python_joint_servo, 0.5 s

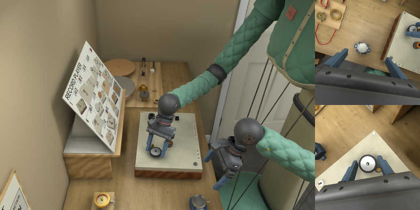R joints 21 10 -46 98 25 -77 -5, 685 140 917, 28 39 -88, 81 -58 0, 59. L joints -15 30 -1 135 21 -91 22, 515 342 1009, 42 0 -91, 0 -100 0, 110. Torso joints 943. Base. Camera 819 924 1790, -13 -77 -62, -99 14 4
right.servo_j([0.374, 0.167, -0.808, 1.716, 0.435, -1.343, -0.088])
right.gripper.move(0.059)
left.servo_j([-0.262, 0.519, -0.025, 2.359, 0.373, -1.584, 0.377])
left.gripper.move(0.110)
torso.move(0.943)
base.move(0.000, 0.000, 0.000)

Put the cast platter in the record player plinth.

right.servo_j([0.384, 0.172, -0.796, 1.757, 0.437, -1.397, -0.062])
right.gripper.move(0.054)
